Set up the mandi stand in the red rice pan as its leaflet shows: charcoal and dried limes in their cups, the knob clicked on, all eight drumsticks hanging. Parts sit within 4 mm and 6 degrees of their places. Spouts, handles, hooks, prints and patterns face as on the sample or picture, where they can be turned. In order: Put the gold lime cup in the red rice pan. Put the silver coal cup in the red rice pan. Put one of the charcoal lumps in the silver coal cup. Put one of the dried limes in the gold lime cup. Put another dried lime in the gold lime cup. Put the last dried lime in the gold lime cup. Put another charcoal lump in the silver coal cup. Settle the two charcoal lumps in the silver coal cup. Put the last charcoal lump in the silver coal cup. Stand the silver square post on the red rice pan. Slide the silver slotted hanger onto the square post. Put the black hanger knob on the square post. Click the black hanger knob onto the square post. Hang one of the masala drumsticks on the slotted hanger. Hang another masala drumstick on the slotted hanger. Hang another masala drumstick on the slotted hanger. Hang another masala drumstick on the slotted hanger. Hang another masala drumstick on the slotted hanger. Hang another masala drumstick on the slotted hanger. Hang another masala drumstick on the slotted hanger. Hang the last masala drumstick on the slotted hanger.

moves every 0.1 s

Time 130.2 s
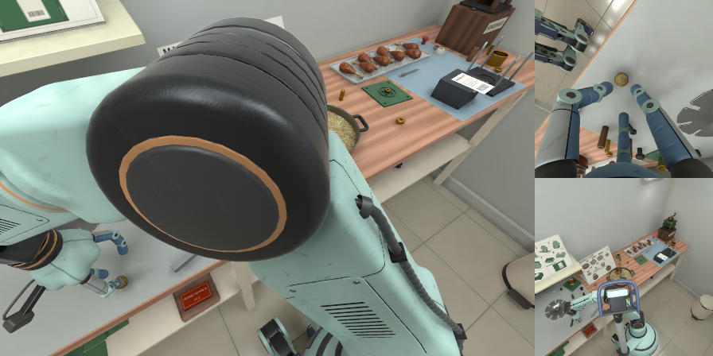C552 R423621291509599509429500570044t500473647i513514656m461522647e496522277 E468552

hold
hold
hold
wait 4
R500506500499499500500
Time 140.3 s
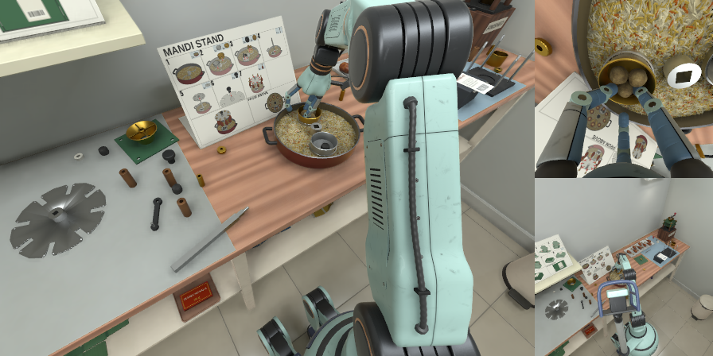C552 R532618416485598514446504416041t500481649i515516656m461522647e540533324 E468552

Ri500499500
Rt500498500i500499500
Rt500498500
hold
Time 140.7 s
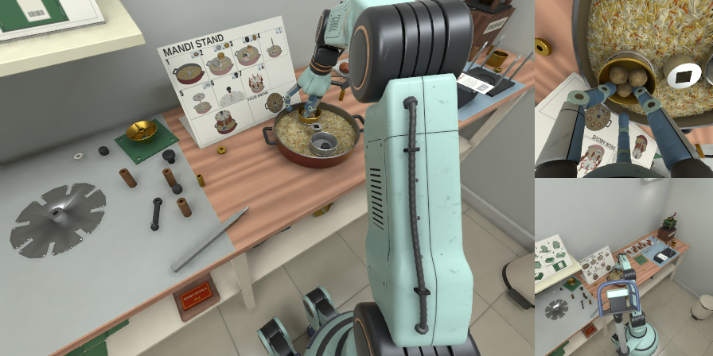C552 R532618416485598514446504416043t500477649i515515656m461522647e540533324 E468552

Rt500498500
Rt500498500
hold
Rt500498499
hold
Rt500498499
R500499500t500500498
R500498500
R500496499
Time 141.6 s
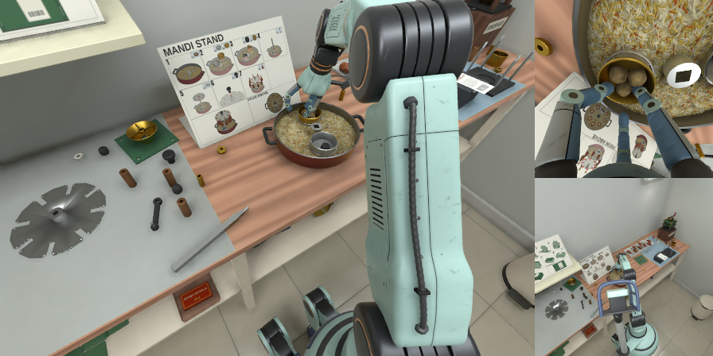C552 R532618416485598514446504416045t500475647i515515656m461522647e540533324 E468552

R500492499
R500489500
R500484500
R500480500
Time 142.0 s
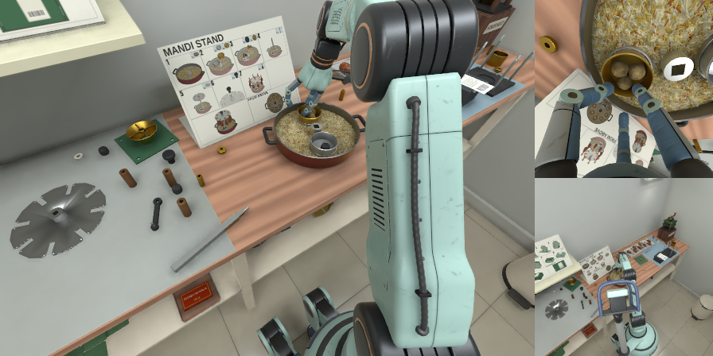C552 R532613416485598514446504416045t500475647i515515656m461522647e540531322 E468552

R500481500
R500485500
R500491500
R500494500
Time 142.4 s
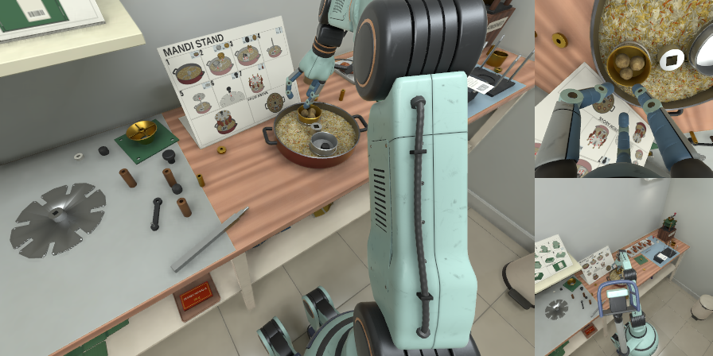C552 R532606416485598514446504416045t500475647i515515656m461522647e540530321 E468552

hold
hold
hold
R500498500
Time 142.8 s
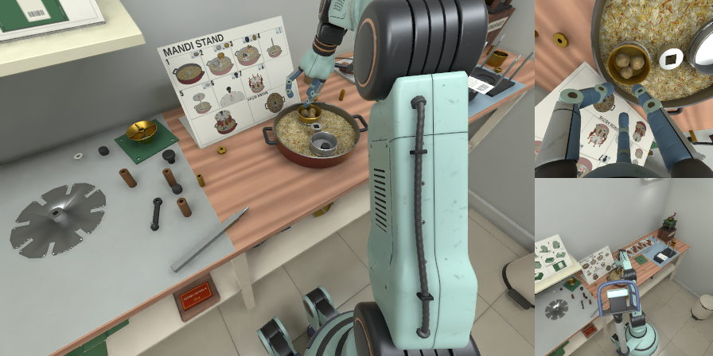C552 R532605416485598514446504416045t500475647i515515656m461522647e540530321 E468552

R500493500e501495501
R500486500e501487501
R500479501e501481501
R500476501e501480500
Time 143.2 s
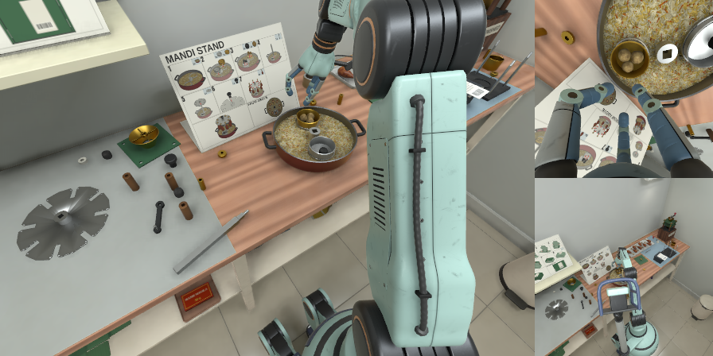C552 R531604416485598514446504416045t500475647i515515656m461522647e540531322 E468552

R500476501e501480500
R500477500e500480500
R499480500e500480500
R499481500e500480501
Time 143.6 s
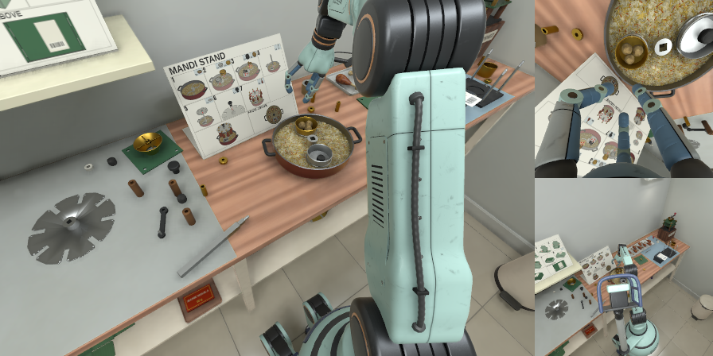C552 R531602417485598514446504416045t500475647i515515656m461522647e540530322 E468552

R500479501e500479501
R500478501e500477501
R500480500e500476501
R499481500e500476500
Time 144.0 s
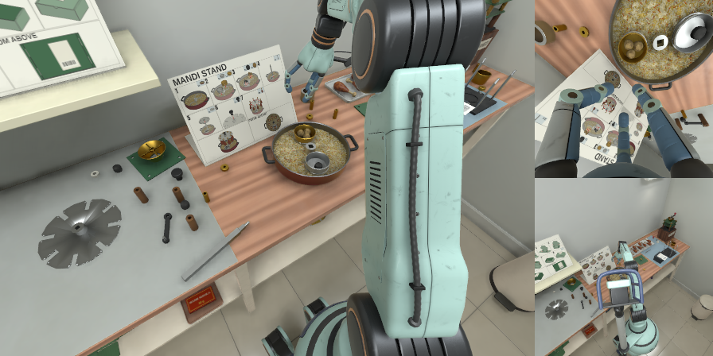C552 R531602417485598514446504416045t500475647i515515656m461522647e539530323 E468552

R500482500e500475501
R500489499e500475502
R501496499e500484502
hold
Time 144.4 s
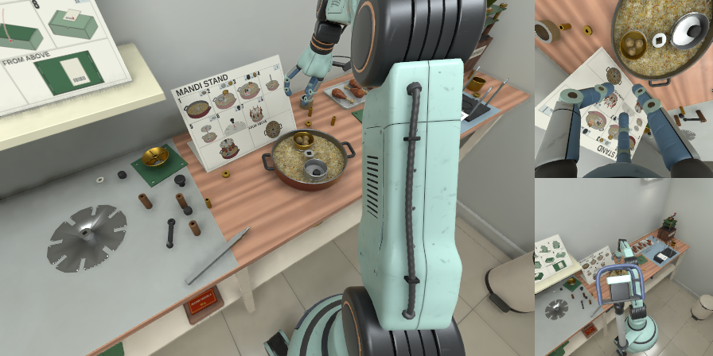C552 R531606417485598514446504416045t500475647i515515656m461522647e539528323 E468552

R501502498
hold
hold
R485504498500502501500
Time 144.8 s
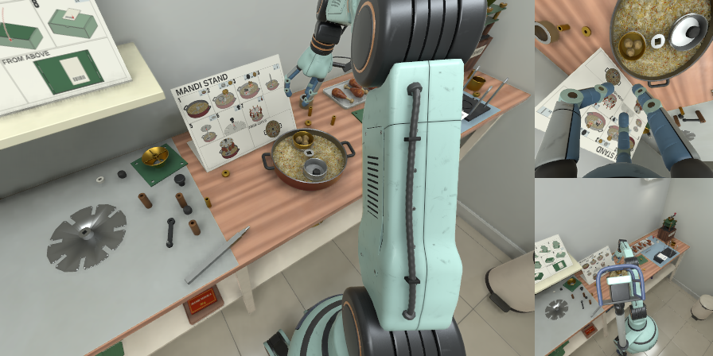C552 R530606417485598514445504416045t500475647i515515656m461522647e539527324 E468552

R469508493501503502500
R459510489501504503500
R454512486501505503500
R452513486501505503500
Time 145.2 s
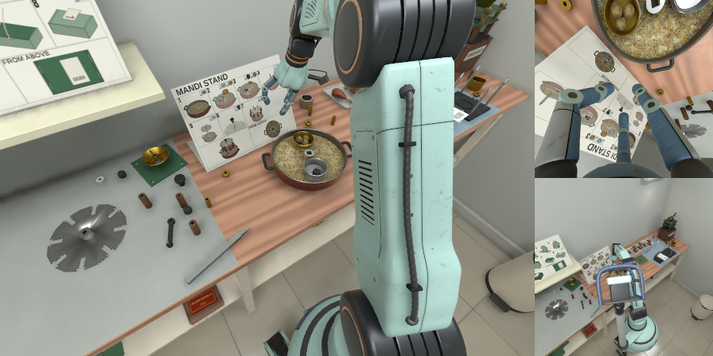C552 R511611412482597517440503420045t500475647i515515656m461522647e533525320 E468552

R453512486501505504500
R453512484501505504500
R454512484501505504500
R454513484501505505500
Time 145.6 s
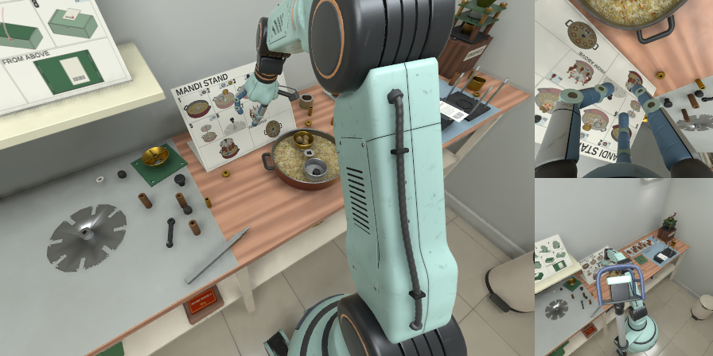C552 R490617406478596520434500425045t500475647i515515656m461522647e526524317 E468552

R452513483501505505500
R452513483501504505500
R454514483501504506500
R455514483501505506500
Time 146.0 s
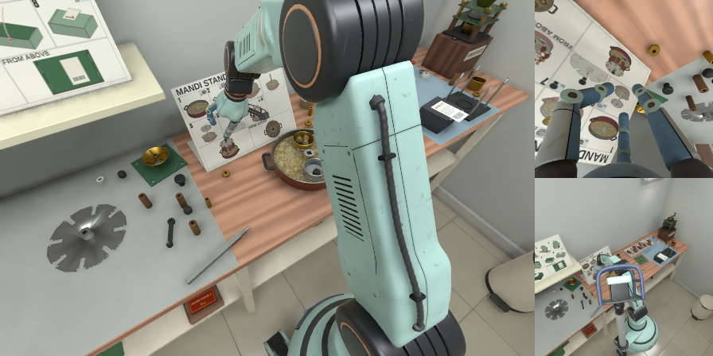C552 R469623399472593523429496430045t500475647i515515656m461522647e519525315 E468552

R455514482501505506500
R454516482501504507500
R454517482500504507500
R456517483500504506500
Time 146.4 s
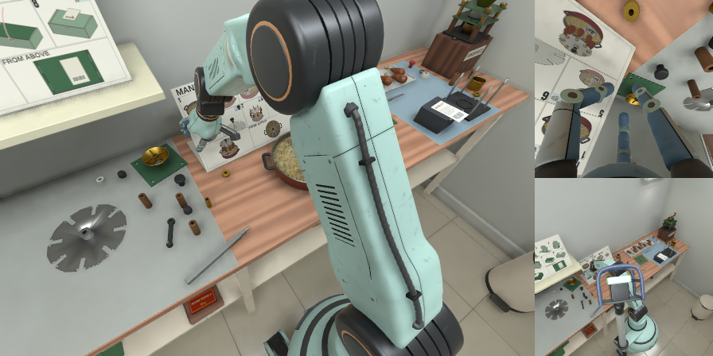C552 R448630391465590526425490435045t500475647i515515656m461522647e512527314 E468552

R456518482500504506500
R456519482500503507500
R455520483501503506500
R455519485501504505500
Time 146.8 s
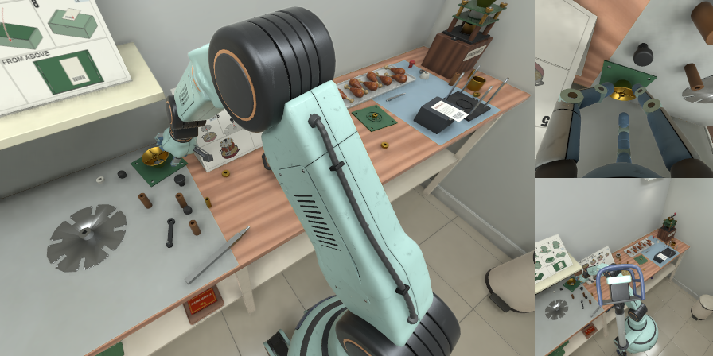C552 R428639384459587529422484439045t500475647i515515656m461522647e502532314 E468552

R454518487501504505500
R452517490501506504500
R451515493502508503500
R449513495503509502500
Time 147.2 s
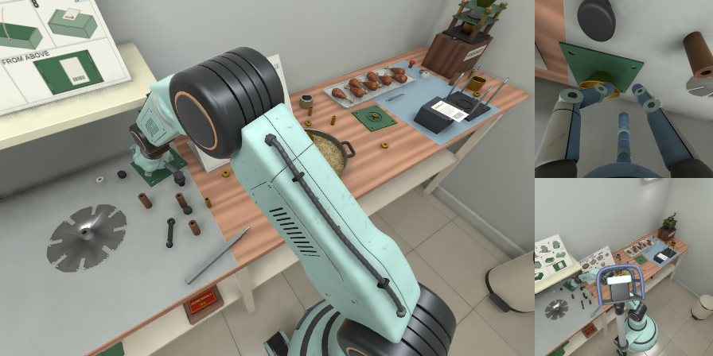C552 R407646380458584535417481447045t500475647i515515656m461522647e490542313 E468552

R449511497503511501500
R452509500503512501500
R457508503504511501500
R464506504504510500500
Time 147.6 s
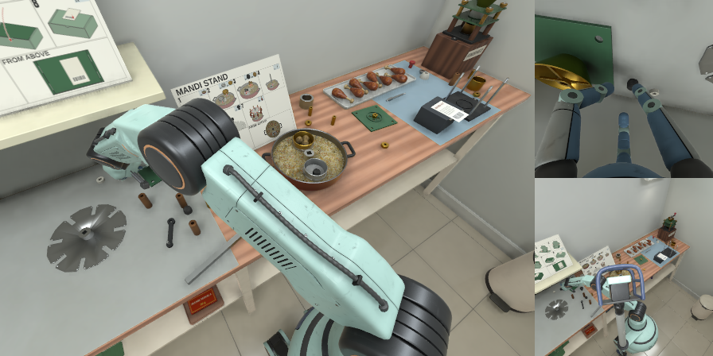C552 R387650381465582545410483460045t500475647i515515656m461522647e476557311 E468552

R471505504503508500500
R478505503503506500500
R484505503502504500500
R489504503501503501500
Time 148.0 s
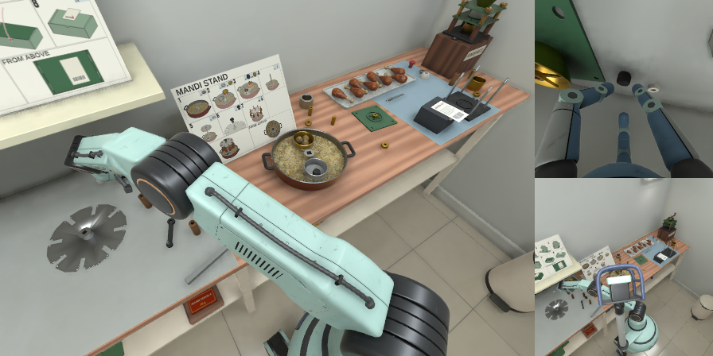C552 R378652383469581550407484468045t500475647i515515656m461522647e468571310 E468552

R495503503
R498502502501500500500
hold
hold
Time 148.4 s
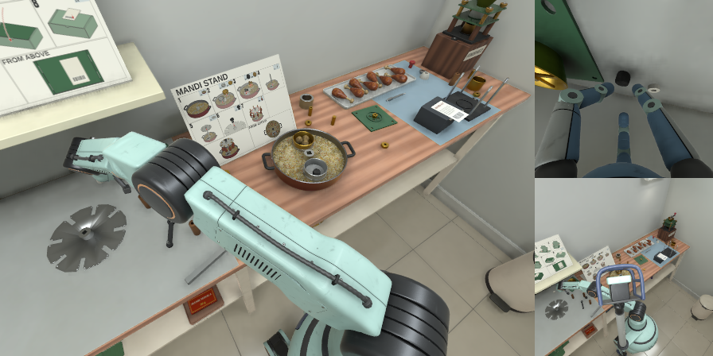C552 R377653383469580551406484468045t500475647i515515656m461522647e467574310 E468552

R500499500
hold
hold
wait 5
R500505502
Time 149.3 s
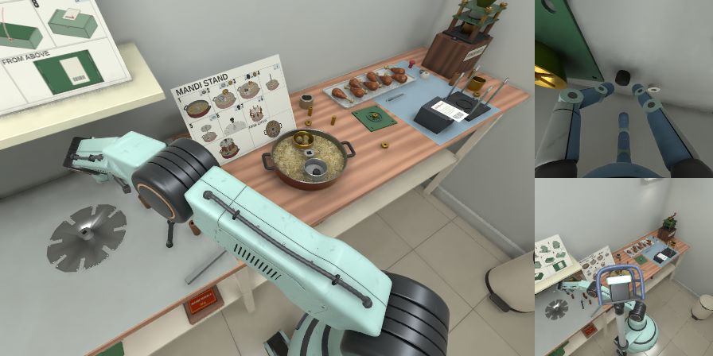C552 R377652383469580551407484468045t500475647i515515656m461522647e467574310 E468552

R500510504500501500500
R498512506
R497512506
R497510506
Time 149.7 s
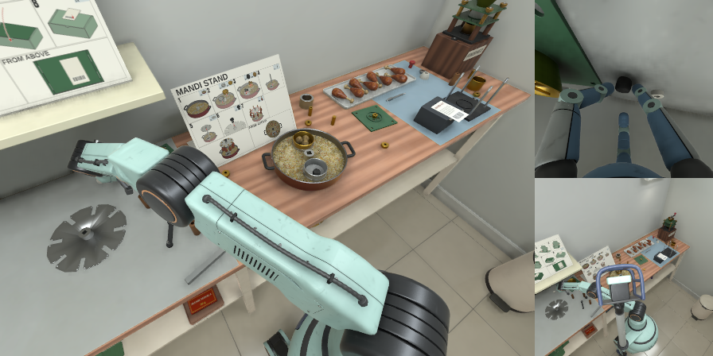C552 R377657385470580552406484469045t500475647i515515656m461522647e466580311 E468552

R497506504
R499504502
hold
hold
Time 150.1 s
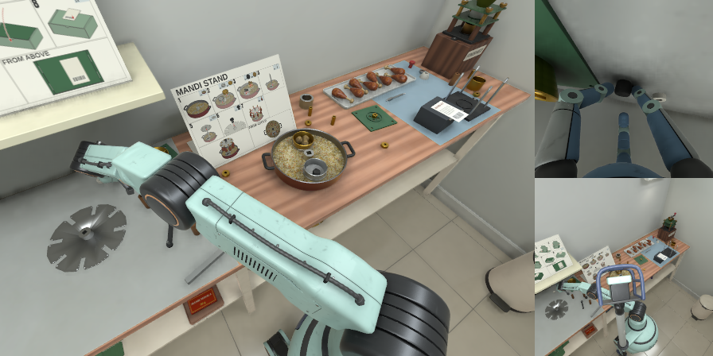C552 R376659387469580552406484469044t500475647i511515655m461522647e466583311 E468552

hold
R498500501
R498498502
hold
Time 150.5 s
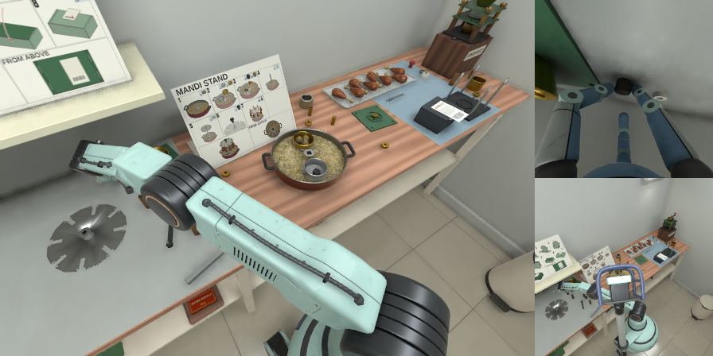C552 R376658387469580552406484469044t500475647i513515656m461522647e466584311 E468552

hold
R500500500
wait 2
R500500499
R501500498
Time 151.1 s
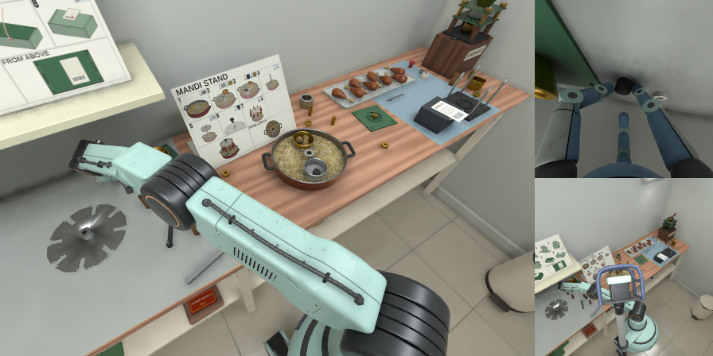C552 R376658387469580552406484469044t500475647i514515656m461522647e466584311 E468552

hold
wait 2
Rt500502501
hold
hold
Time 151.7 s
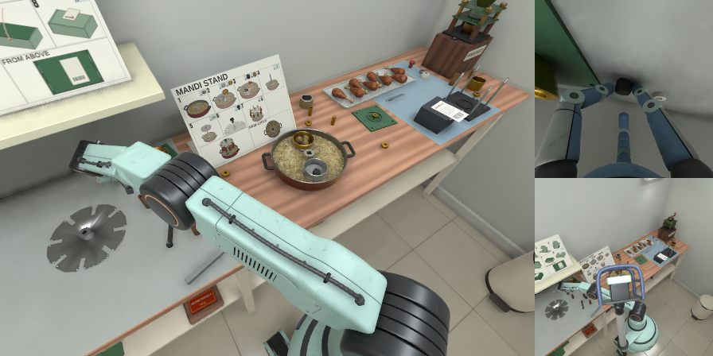C552 R376658387470580552406484469043t500477647i514515656m461522647e466583311 E468552

Rt500502501
hold
Rt500502500
Rt500502500
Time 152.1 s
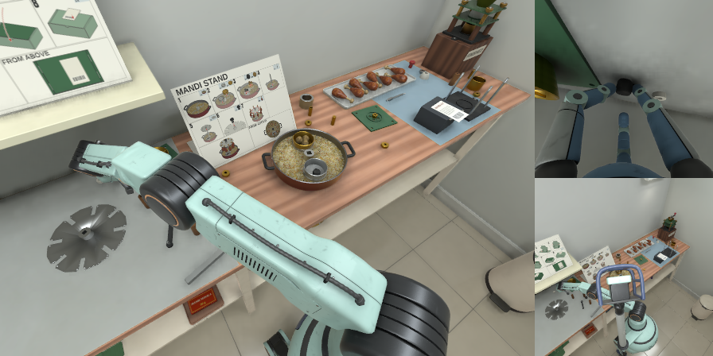C552 R376658387470580552406484469043t500478648i514515656m461522647e466583311 E468552

Rt500503500
hold
Rt500503500
hold
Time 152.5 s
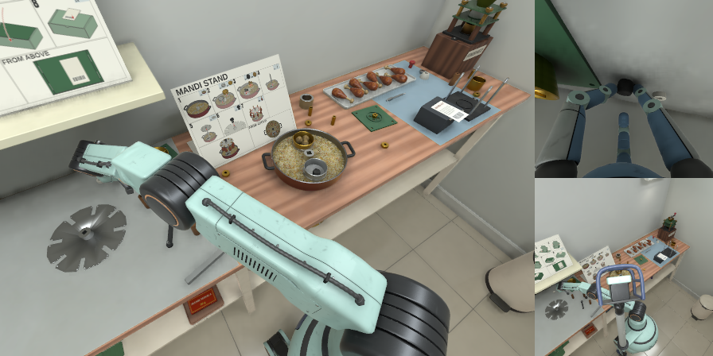C552 R376658387470580552406484469042t500480649i514516656m461522647e466583311 E468552

Rt500503500
hold
R500498499t500503500
R501495498
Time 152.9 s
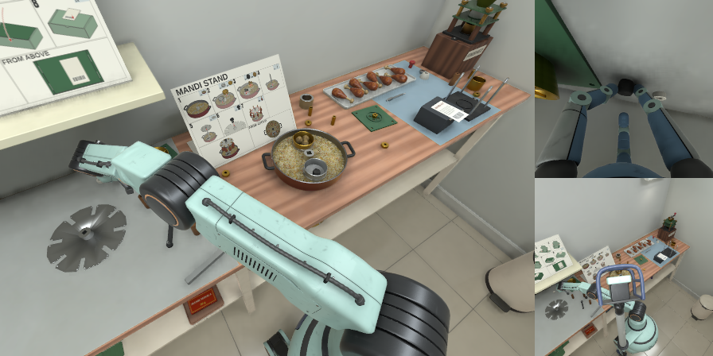C552 R376658386470580552406484469042t500481649i515517656m461522647e466582311 E468552

R505489494500503500500
R510485490500506500500
R518484486500510500500
R526488483500515499500
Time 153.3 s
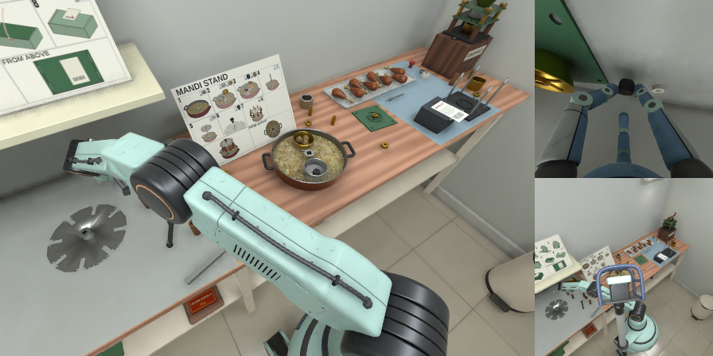C552 R380652383474580554404484477042t500482649i516517656m461522647e467571308 E468552

R535490483500517499500
R542491486500518499500
R547491492500517499500
R550491498500515499500
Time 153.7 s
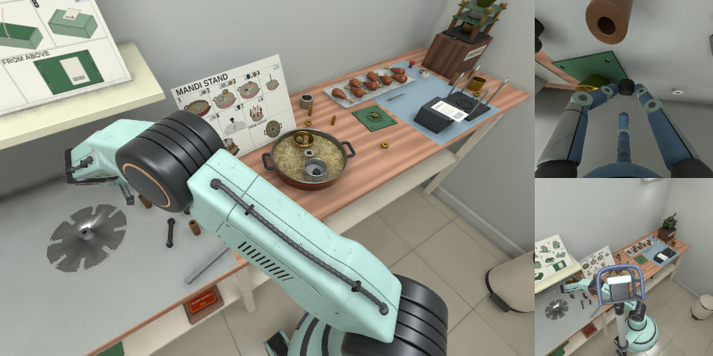C552 R395648377487580559401484499042t500482649i516517656m461522647e472556304 E468552

R553491503499514499500
R553491506499513500500
R552491508500511500500
R552492509500510499500
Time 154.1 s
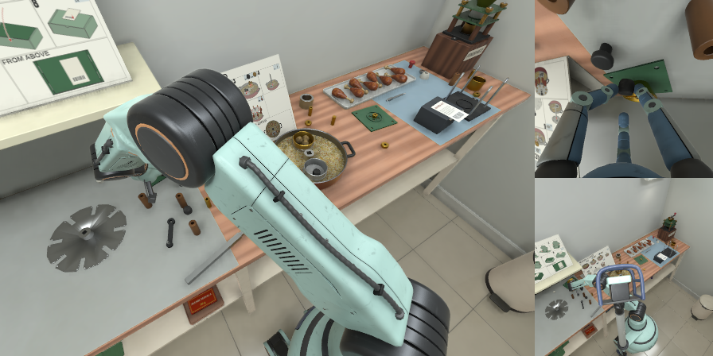C552 R421644378499580561404483520042t500482649i516517656m461522647e482543305 E468552

R552492510499510499500
R552492510499510499500
R551493510500509499500
R551494510500509499500
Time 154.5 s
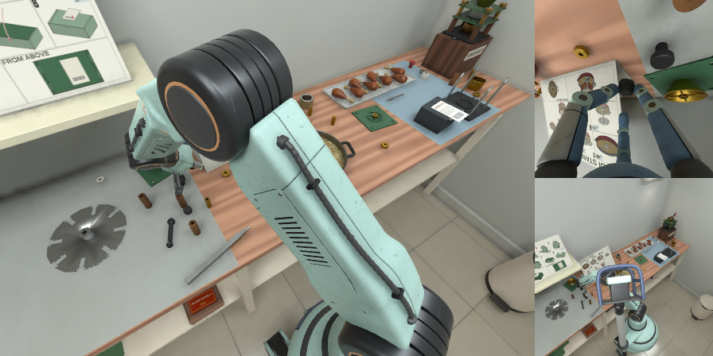C552 R444640382508580560407484534042t500482649i516517656m461522647e492534306 E468552

R550495508500509499500
R551496506500510499500
R552497505500511500500
R551498504500511500500
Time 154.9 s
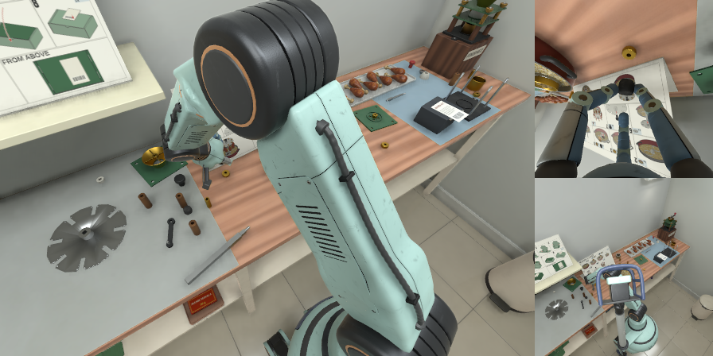C552 R468639385516580558413484547042t500482649i516517656m461522647e502527307 E468552

R551499503500511499500
R552499501500511499500
R551499500500511499500
R551498500500511500500
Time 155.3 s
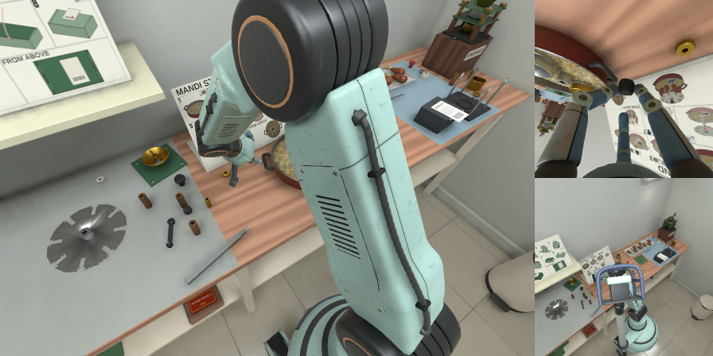C552 R491638386526580555422484560042t500482649i516517656m461522647e510523307 E468552

R552498500499511500500
R553497500499511499500
R551497500500511499500
R551496500500511499500
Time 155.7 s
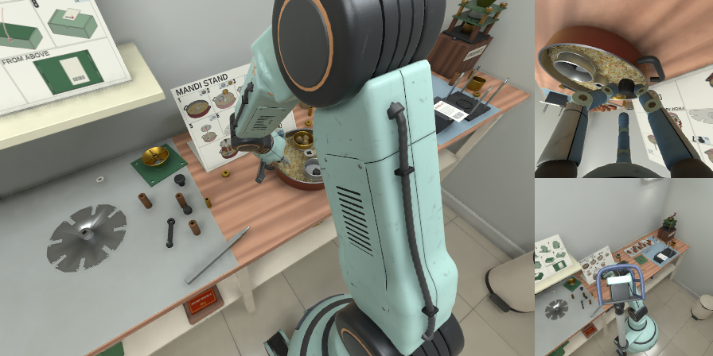C552 R514637385534580549433484572042t500482649i516517656m461522647e519520306 E468552

R548497500500510500500
R545498500500509500500
R540500500500508499500
R533501500500506499500
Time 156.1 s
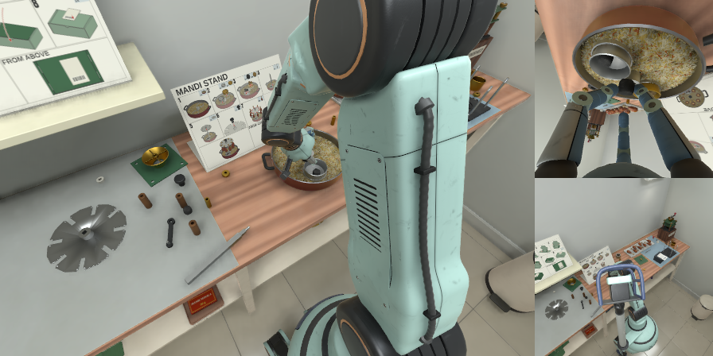C552 R534636385541580544443484581042t500482649i516517656m461522647e526518307 E468552

R526502501500505499500
R520504500500504500500
R513506500500503500500
R507506500
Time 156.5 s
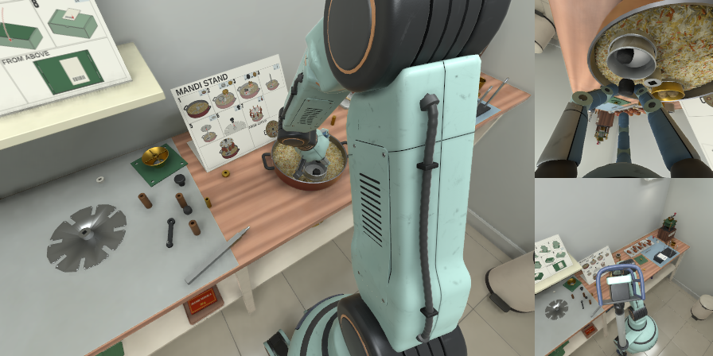C552 R544638385543580541448484584042t500482649i516517656m461522647e528518308 E468552

R503504500
hold
hold
hold
hold
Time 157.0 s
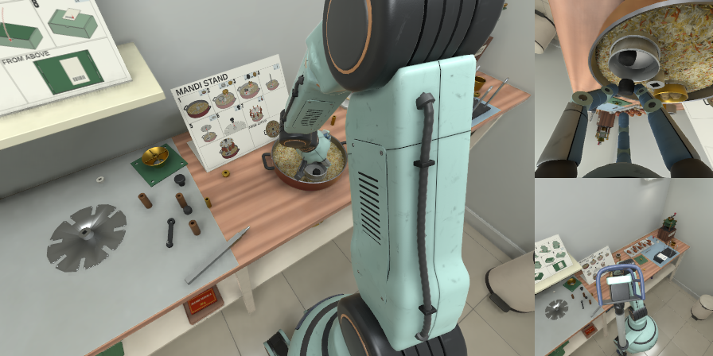C552 R545639385543580541448484584042t500482649i516517656m461522647e528519309 E468552

R497504500499500498500
R495508499497500497500
R495511499497500498500
R497512499498500499500
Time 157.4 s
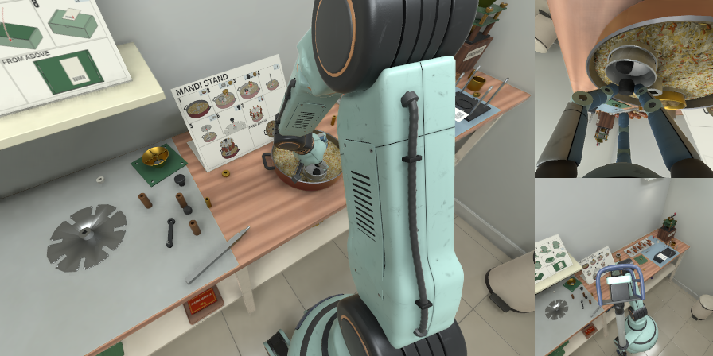C552 R543643385546580539448489585042t500482649i516517656m461522647e527521312 E468552

R499513499
R500513500
R500511500
R500508500t500505498
